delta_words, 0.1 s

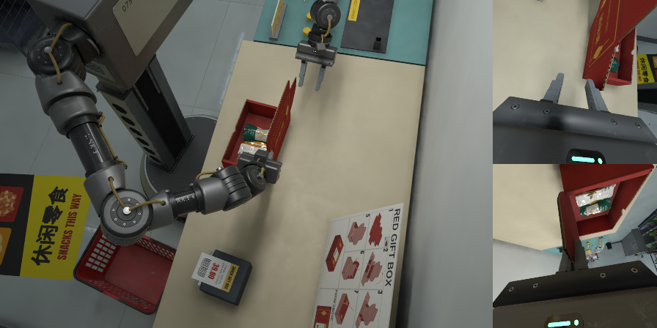R -40 1114 505, 24 70 68, -94 -1 33, 3. L 90 1114 737, -21 79 -58, -94 0 34, 42. Base. Camera 1288, -8 91 40, 100 9 0

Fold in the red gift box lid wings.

R down 2 tipaway 0 close 3 L left 9 down 5 near 2 B500500500
